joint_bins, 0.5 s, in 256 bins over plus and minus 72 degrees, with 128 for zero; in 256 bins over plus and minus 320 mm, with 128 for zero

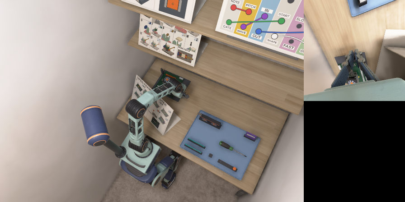R joints -5 15 -15 108 6 45 78, 521 -74 137, 21 -3 -98, -98 2 -21, 8. Torso joints 261. Base. Camera -117 -563 1800, 26 37 -89, 52 -83 -19

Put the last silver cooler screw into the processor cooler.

114 160 134 84 130 159 151 0 128 128 128 128
